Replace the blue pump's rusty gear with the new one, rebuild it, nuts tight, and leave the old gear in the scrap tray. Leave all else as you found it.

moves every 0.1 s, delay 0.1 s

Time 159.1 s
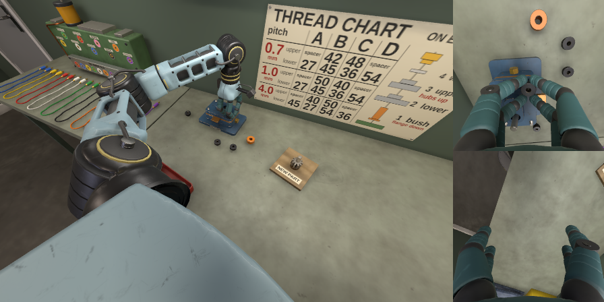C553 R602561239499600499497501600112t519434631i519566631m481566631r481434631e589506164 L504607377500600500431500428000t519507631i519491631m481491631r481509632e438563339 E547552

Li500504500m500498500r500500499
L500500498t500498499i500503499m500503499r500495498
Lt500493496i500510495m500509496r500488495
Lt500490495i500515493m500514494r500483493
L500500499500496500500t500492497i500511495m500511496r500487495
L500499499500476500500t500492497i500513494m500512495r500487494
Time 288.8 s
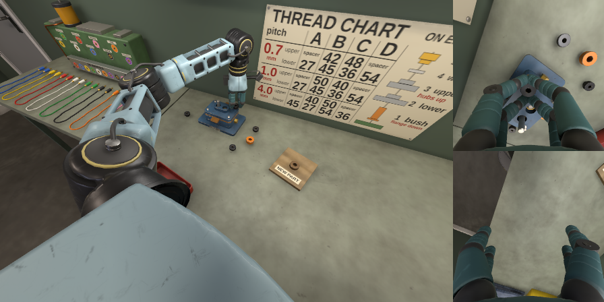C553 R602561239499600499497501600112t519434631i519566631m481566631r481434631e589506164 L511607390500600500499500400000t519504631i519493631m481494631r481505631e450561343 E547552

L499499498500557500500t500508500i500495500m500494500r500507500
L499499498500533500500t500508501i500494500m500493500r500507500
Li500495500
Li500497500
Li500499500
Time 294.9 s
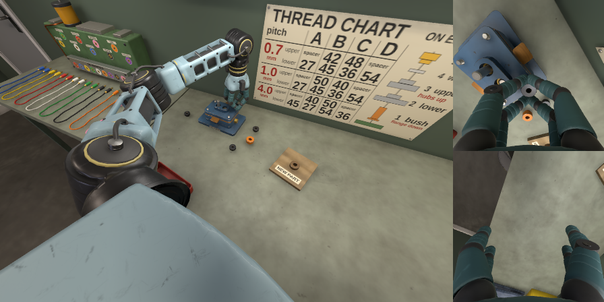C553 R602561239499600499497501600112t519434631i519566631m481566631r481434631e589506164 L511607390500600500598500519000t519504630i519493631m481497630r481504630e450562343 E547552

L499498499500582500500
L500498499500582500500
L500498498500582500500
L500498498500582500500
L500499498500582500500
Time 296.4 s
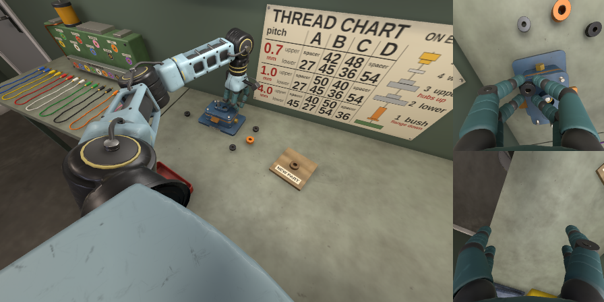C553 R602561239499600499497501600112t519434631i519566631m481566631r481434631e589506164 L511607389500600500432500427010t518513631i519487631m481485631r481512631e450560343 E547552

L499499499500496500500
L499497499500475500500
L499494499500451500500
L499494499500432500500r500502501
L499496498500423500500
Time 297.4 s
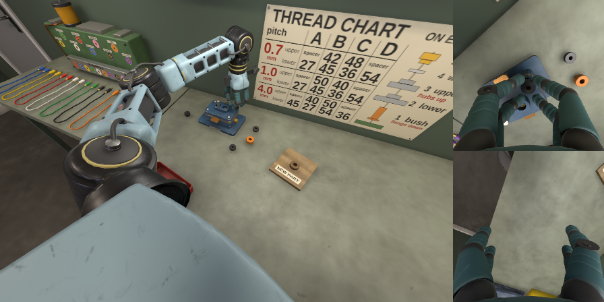C553 R602561239499600499497501600112t519434631i519566631m481566631r481434631e589506164 L511605389500600500559500419010t518513631i519487631m481487631r481514632e451561343 E547552

L499499499500418500500
L499499499500418500500
L500500499500418500500
L500499499500418500500
L500499498500419500500
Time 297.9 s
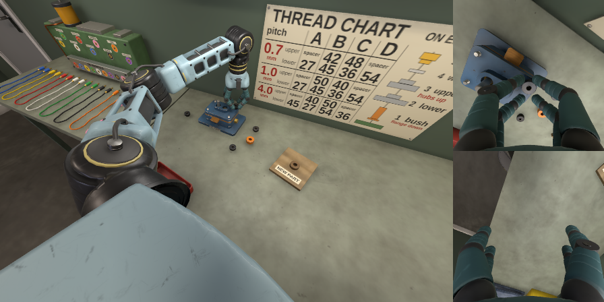C553 R602561239499600499497501600112t519434631i519566631m481566631r481434631e589506164 L511605390500600500596500528010t518513631i519487631m481487631r481513631e451562343 E547552

L499499498500419500500
L499499498500418500500
L500499499500418500500
L500499499500418500500
L500500499500418500500
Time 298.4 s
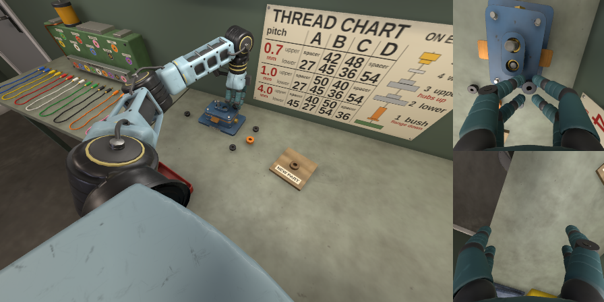C553 R602561239499600499497501600112t519434631i519566631m481566631r481434631e589506164 L511605389500600500528500596009t518513631i519488631m481487631r481513631e451563343 E547552

L499500499500418500500
L499499499500418500500
L499499499500418500500
L500500499500419500500
L500501499500419500500
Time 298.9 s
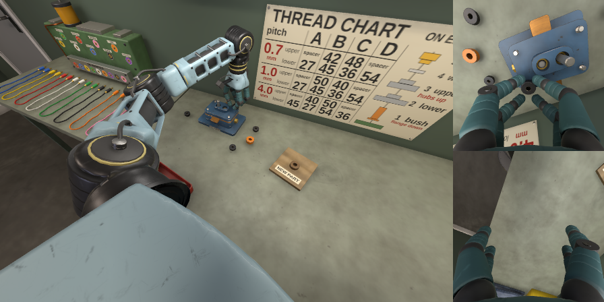C553 R602561239499600499497501600112t519434631i519566631m481566631r481434631e589506164 L511605390500600500420500559010t518513631i519487631m481487631r481513631e452565343 E547552

L500503499500418500500
L499503499500422499500t500495500i500505500m500506500r500495500e501502500
L499503498500443500500
L499502499500467500500t500495500i500505500m500506500r500495500
Lt500495500i500505500m500505500r500495500
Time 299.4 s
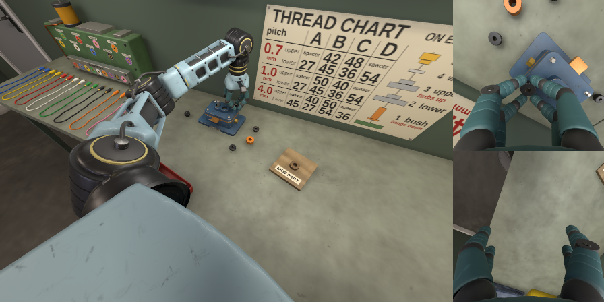C553 R602561239499600499497501600112t519434631i519566631m481566631r481434631e589506164 L511607389500600500404500473001t518508631i519491631m481491632r481509631e452567342 E547552

Li500505500m500501499r500495500
Lt500497499i500505498m500507497r500495498
Lt500492496i500512494m500514494r500489495
Lt500491496i500513494m500515494r500488494
hold
L500499498500504500500
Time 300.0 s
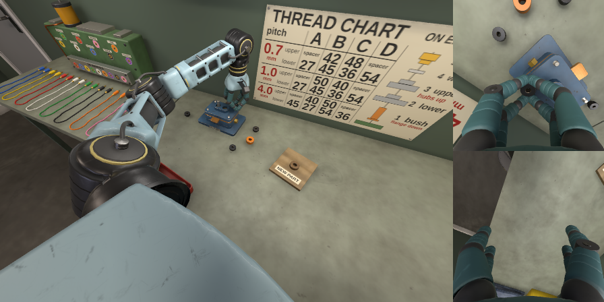C553 R602561239499600499497501600112t519434631i519566631m481566631r481434631e589506164 L511607390500600500405500469000t518506631i519494631m481494631r481506631e452567342 E547552

L500499498500524500500
L500499498500548500500
L500499498501568500500
L500499498501577500500t500492496m500513493r500488494
L500499498500580500500t500491496i500514493m500515493r500486494
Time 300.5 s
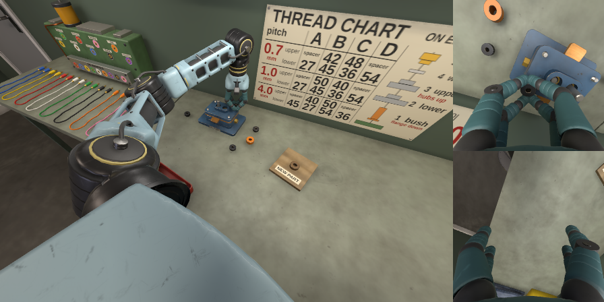C553 R602561239499600499497501600112t519434631i519566631m481566631r481434631e589506164 L511607389500600500402500519000t518505631i519494631m481497631r481504630e452566342 E547552

L499499498500581500500t500490495i500516492m500515492r500486493
L499499498500582500500i500517491r500485492
L499499498500582500500
L499499498500582500500
L499499499500581500500
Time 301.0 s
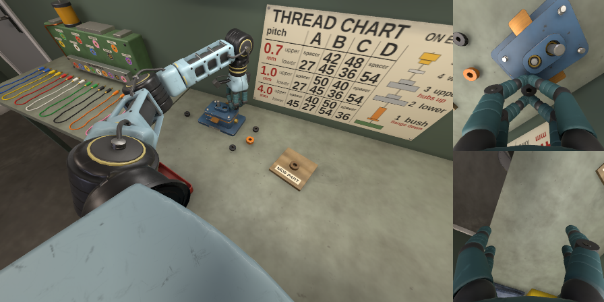C553 R602561239499600499497501600112t519434631i519566631m481566631r481434631e589506164 L511607389500600500483500599000t519505631i519494631m481497631r481505631e451564343 E547552

L499499499501581500500
L499499499501582500500
L499499498501582500500
L499499499500582500500
L500499499500582500500
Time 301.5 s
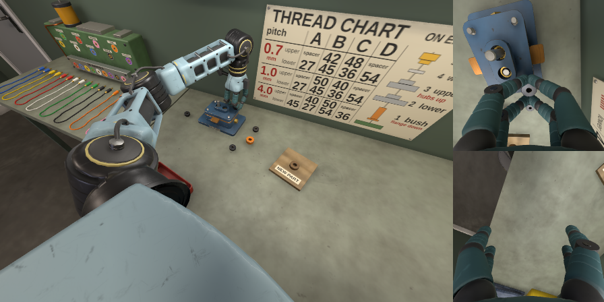C553 R602561239499600499497501600112t519434631i519566631m481566631r481434631e589506164 L511607389500600500580500559000t519505631i519494631m481497631r481506631e450563343 E547552

L500499499500582500500
L500499498501582500500
L500499498501582500500
L500499498500582500500
L499499498500581500500
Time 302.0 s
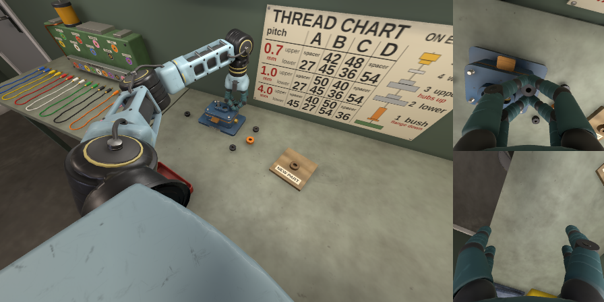C553 R602561239499600499497501600112t519434631i519566631m481566631r481434631e589506164 L511607389500600500589500454000t519505631i519494631m481497631r481505630e450562343 E547552

L499499498500581500500
L499499498500581500500
L500499498500582500500
L500499498500582500500
L500499498500582500500t500494497i500511494m500510494r500491495
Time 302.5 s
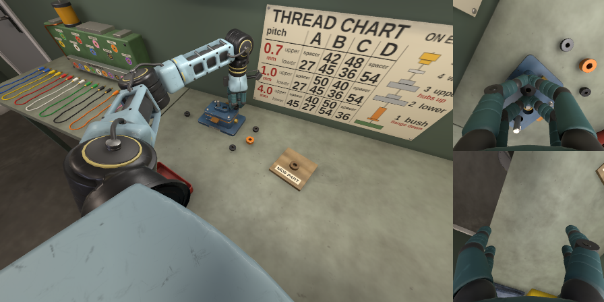C553 R602561239499600499497501600112t519434631i519566631m481566631r481434631e589506164 L511607389500600500510500401000t519505631i519494631m481497631r481505630e450561343 E547552

L500499498500578500500t500502499i500501498m500499498r500501499
L500499498500557500500t500507500i500494500m500491500r500508501
L500499499500533500500t500508501i500494500m500490501r500509501
Li500494500m500490501
Lm500493501
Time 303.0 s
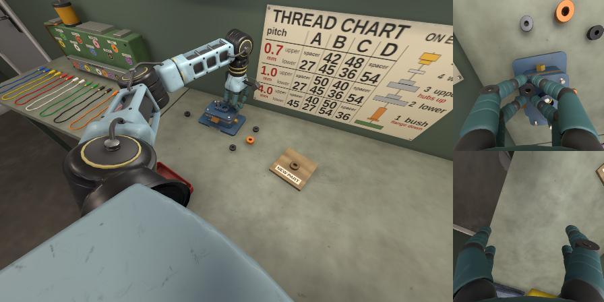C553 R602561239499600499497501600112t519434631i519566631m481566631r481434631e589506164 L511607389500600500434500425007t519512631i519489631m481489631r481511631e450561343 E547552

Li500499500m500497500
Lm500501500
L499499499501496500500r500502501
L499497498501477500500r500503501
L499494498500454500500
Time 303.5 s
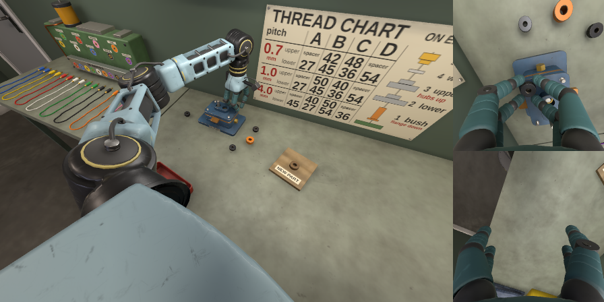C553 R602561239499600499497501600112t519434631i519566631m481566631r481434631e589506164 L511607390500600500434500424010t519513631i519487631m481486631r481512630e450561343 E547552

L499494498500436500500
L499496498500427499500r500505502
L499498499500424500500
L499499499500424499500r500501500
L500499499500423500500r500499499
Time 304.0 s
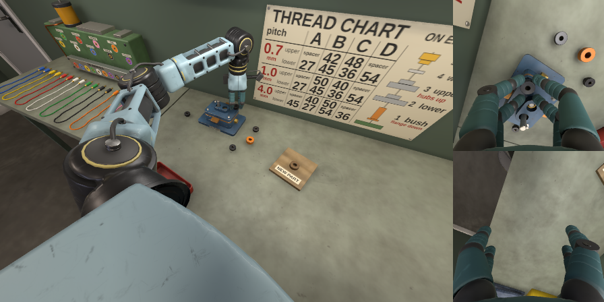C553 R602561239499600499497501600112t519434631i519566631m481566631r481434631e589506164 L511606389500600500525500403010t519513631i519487631m481487631r481515632e450561343 E547552

L500499499500423500500r500498499
L500499499500423500500
L499499499500423500500r500499500
L497500496500423500500
L497498495500422500500m500504499
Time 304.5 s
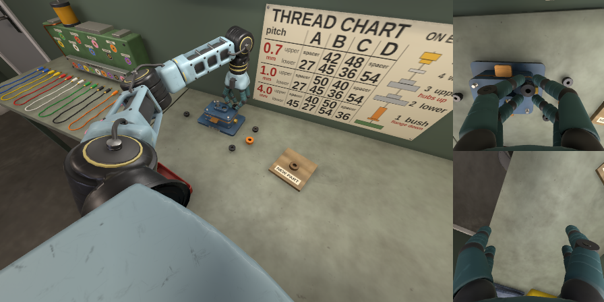C553 R602561239499600499497501600112t519434631i519566631m481566631r481434631e588506163 L510606389500600500596500472010t519513631i519487631m481486631r481513631e450562342 E547552

L499498497500422499500m500502500
L501500499500422500500m500501500
L501501500500423500500
L500500500500423500500
L499500499500423500500
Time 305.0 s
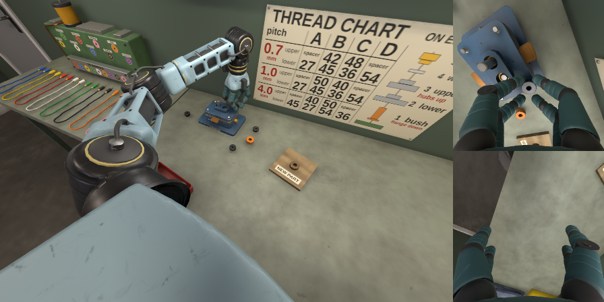C553 R602561239499600499497501600112t519434631i519566631m481566631r481434631e589506164 L511606389500600500578500562010t519513631i519487631m481487631r481513631e451563343 E547552

L499500498500423500500
L500502498500423500500
L500504499500427500500t500494500i500503501m500505500r500495500
L500503499500446500500
L499502499500468500500t500494500i500504500m500505500r500495500
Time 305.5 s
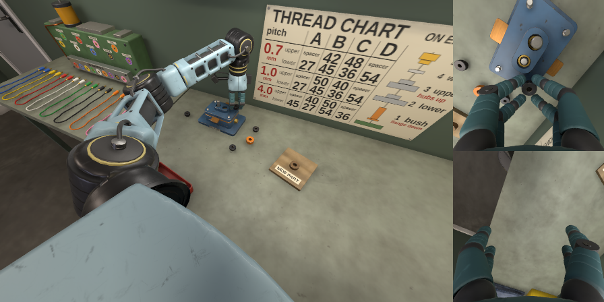C553 R602561239499600499497501600112t519434631i519566631m481566631r481434631e589506164 L511607389500600500481500598003t519509631i519490631m481490631r481510631e451565343 E547552

Lt500495500i500505500m500505500r500495500
Lt500498500i500503500m500502500r500497500
Lt500496498i500505498m500506498r500495498
Lt500493496i500510495m500510495r500490495
Lt499492496i500511494m500512494r500489494
Lt499491496i500512494m500513494r500488494
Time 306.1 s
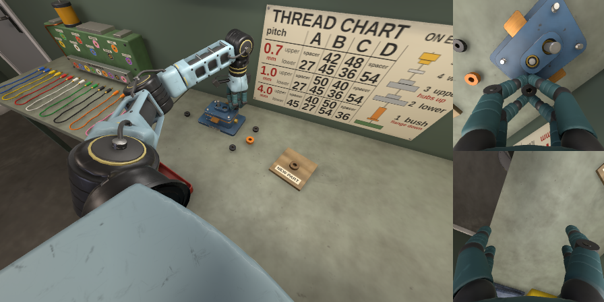C553 R602561239499600499497501600112t519434631i519566631m481566631r481434631e588506164 L511607389500600500469500595000t519505631i519494631m481495631r481506631e451565342 E547552

hold
Lt500492497i500511495m500511495r500489495
Li500512495m500512495r500488495
Lt500491496i500514494m500514493r500487494
Lt500490495i500515493m500515492r500485493
Lt500489495i500516492m500516492r500484492
L499499499500504500500
L499499499500523500500
L499499499500546500500
L499499499500564499500
L499499499500573500500t499492496i500513493m500514493r500486493
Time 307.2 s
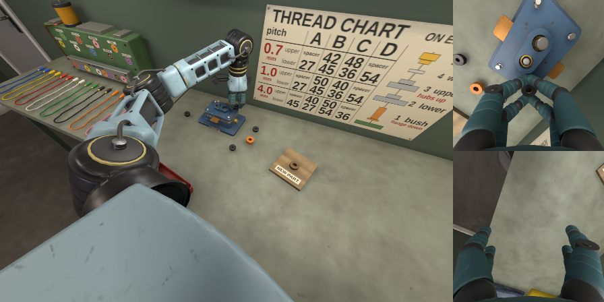C553 R602561239499600499497501600112t519434631i519566631m481566631r481434631e589506164 L511607389500600500506500600000t519503630i519495630m481495631r481506631e451565343 E547552

L499499499501576500500t499491495i500515492m500516492r500484492
L499499499501577500500
L499499499500577500500
L500499499500577500500
L500499499500577500500
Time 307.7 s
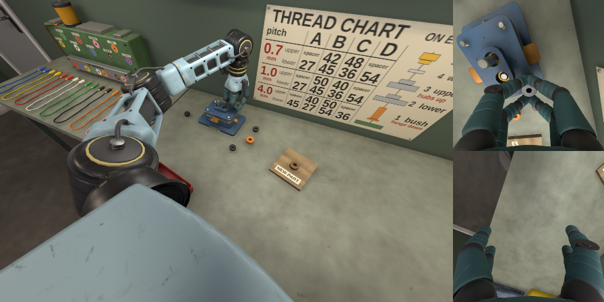C553 R602561239499600499497501600112t519434631i519566631m481566631r481434631e589506164 L511607390500600500589500546000t519503630i519495630m481495631r481506631e451563343 E547552

L500499498501577500500
L500499498501577500500
L500499498500578500500
L500499498500578500500
L499499498500577500500
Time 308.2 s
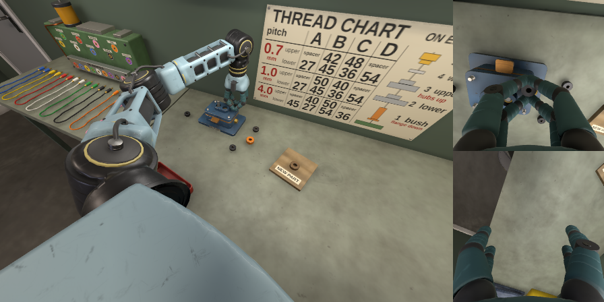C553 R602561239499600499497501600112t519434631i519566631m481566631r481434631e589506164 L511607389500600500584500446000t519503630i519495631m481495631r481506631e450562343 E547552

L499499498500577500500
L499499498500577500500
L499499498500577500500
L500499498500577500500m500515492
L500499498500577500500t500497498i500512494m500510495r500489495
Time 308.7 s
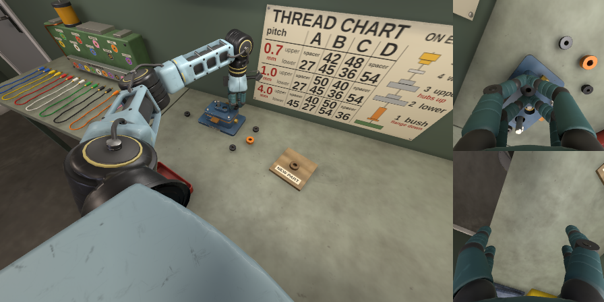C553 R602561239499600499497501600112t519434631i519566631m481566631r481434631e589506164 L511607389500600500495500400000t519502630i519492631m481495631r481506631e450561343 E547552

L499499499500574500500t500505500i500502497m500500498r500499498
L499499499500555500500t500509501i500496499m500492500r500506500
Lt500509501i500495500m500492500r500506500
L500499499i500495501m500493501
Lr500504501
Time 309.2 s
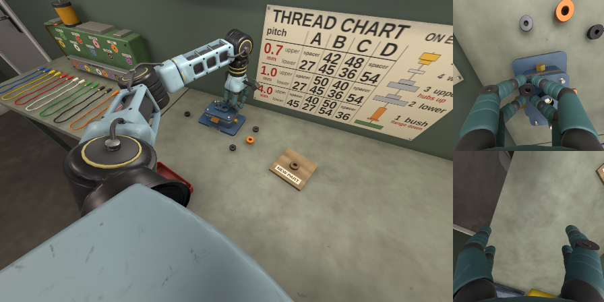C553 R602561239499600499497501600112t519434631i519566631m481566631r481434631e589506164 L511607389500600500433500425008t519512631i519488631m481488631r481511630e450561343 E547552

Li500499500r500504501
hold
Lr500504501
L499496499
L499493499r500505501
L499490499
L500490499500497500500t500506500i500493500m500494500r500510501
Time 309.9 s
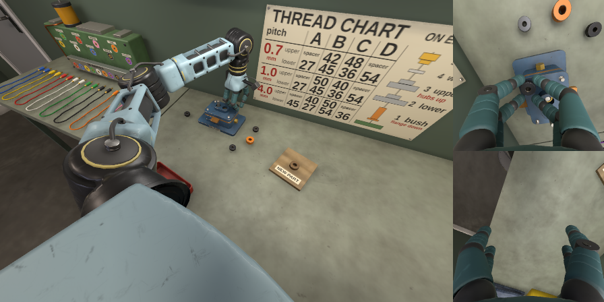C553 R602561239499600499497501600112t519434631i519566631m481566631r481434631e589506164 L511606390500600500433500426010t519513631i519487631m481487631r481515631e450561343 E547552

L500492499500478500500t500511500i500488500m500489500r500512500
L500493499500457500500r500508500
L500494500500440500500
L501494500500431500500
L501495500500428500500i500499500
